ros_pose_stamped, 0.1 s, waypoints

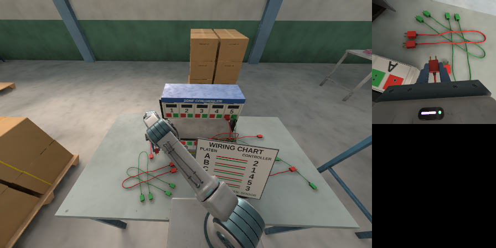R 470 355 63, -65 -15 -74, -33 94 10, 24. Base. Camera 5 152 766, 71 1 -70, 1 -100 0
pose: {position: {x: 0.4702, y: 0.3549, z: 0.0628}, orientation: {x: 0.175, y: -0.917, z: 0.014, w: 0.359}}
gripper: {position: 0.0240}
base: {forward: 0.0000, left: 0.0000, turn_left: 0.000}

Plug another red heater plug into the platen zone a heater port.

pose: {position: {x: 0.4703, y: 0.3543, z: 0.0757}, orientation: {x: 0.330, y: -0.904, z: -0.086, w: 0.258}}
gripper: {position: 0.0000}
